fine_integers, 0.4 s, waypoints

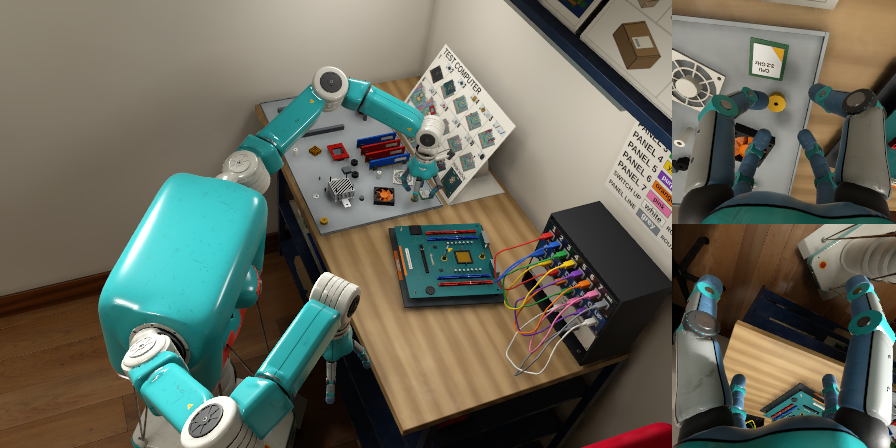R 367 -176 242, 0 -1 -100, -24 97 -1, 126, tips 0 -73 123, 72 0 123, 0 72 123, -72 0 123. L 479 540 59, 0 0 -100, 99 -12 0, 52, tips 0 38 124, 28 0 123, 0 -28 124, -29 0 124. Base. Camera 454 -805 1326, -10 67 -73, 98 21 5
36671,-17628,24186,3754,-31190,86,12610,0,-7257,12321,7239,0,12327,0,7238,12328,-7240,0,12327,47875,54046,5857,23536,20764,57,5240,0,3804,12356,2765,0,12340,0,-2776,12353,-2908,0,12368,0,0,0

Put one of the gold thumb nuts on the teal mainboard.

36727,-17659,24158,3754,-31194,87,12610,0,-7253,12323,7235,0,12329,0,7235,12329,-7235,0,12329,47450,54740,4710,23175,21176,47,2614,0,2281,12058,1219,0,11838,0,-1178,11849,-1184,0,11866,-12,1,0
